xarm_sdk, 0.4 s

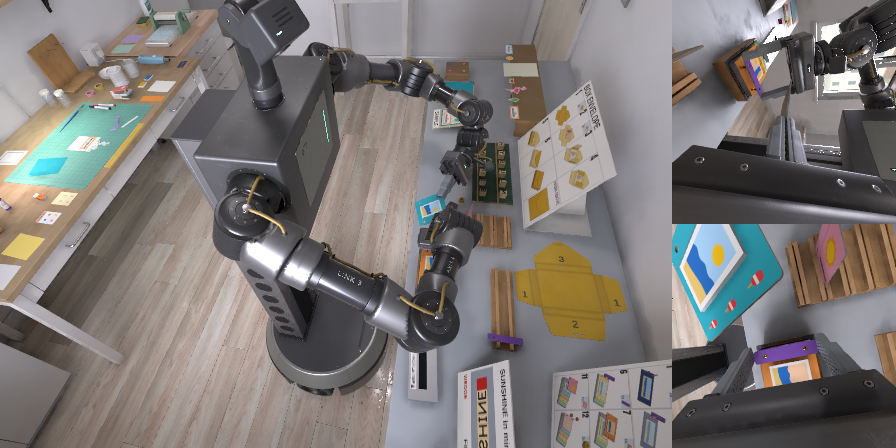R 432 39 79, -1 42 -91, 100 2 0, 85. L 426 162 164, -34 -90 -27, -41 -12 90, 2. Base. Camera 397 -610 1018, -24 57 -79, 96 24 -12
right.set_servo_cartesian([432.1, 38.9, 79.4, -179.9, -25.1, 91.0])
right.set_gripper_position(660)
left.set_servo_cartesian([425.6, 161.8, 163.8, 106.8, -19.1, -26.4])
left.set_gripper_position(12)
base.move(0.0, 0.0, 0.0)

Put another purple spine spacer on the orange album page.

right.set_servo_cartesian([431.3, 38.7, 63.2, -179.9, -25.1, 91.0])
right.set_gripper_position(622)
left.set_servo_cartesian([425.6, 162.0, 163.8, 106.8, -19.0, -26.4])
left.set_gripper_position(0)
